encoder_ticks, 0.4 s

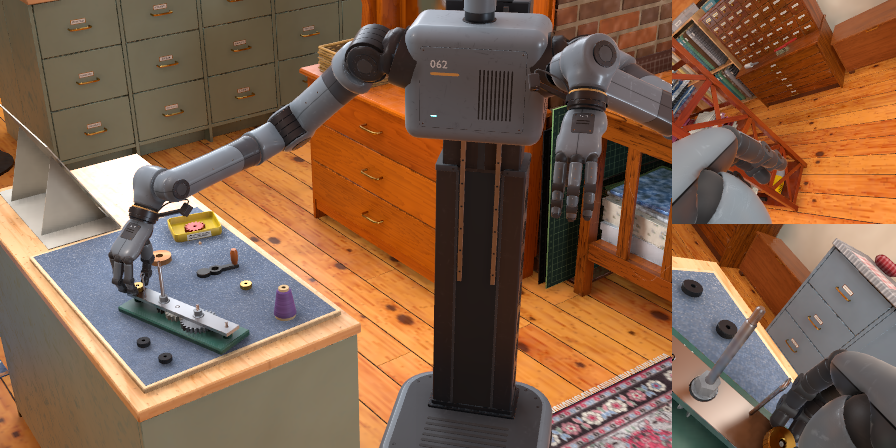R joints -15 43 24 83 53 -52 -13, 412 -668 68, -1 -1 -100, 96 -27 -1, 24, tips 17 27 124, 25 68 125, 6 67 124, -13 40 63. L joints 43 65 -19 129 59 -98 53, 560 216 437, 0 1 -100, -100 1 0, 96, tips 17 13 122, 29 -106 123, 6 -107 125, -18 -107 121. Torso joints 720. Base. Camera 1976 254 1094, -85 -26 -45, -27 96 -3
1881,2542,2322,2998,2654,1455,1896,24,17,27,124,25,68,125,6,67,124,-13,40,63,2533,2783,1837,3515,2716,936,2656,96,17,13,122,29,-106,123,6,-107,125,-18,-107,121,720,0,0,2048

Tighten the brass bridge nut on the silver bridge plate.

1914,2601,2330,2907,2867,1394,1595,5,17,36,122,25,63,124,6,63,123,-13,40,64,2533,2783,1837,3515,2715,935,2656,96,17,13,122,29,-106,123,6,-107,125,-18,-107,121,721,0,0,2049
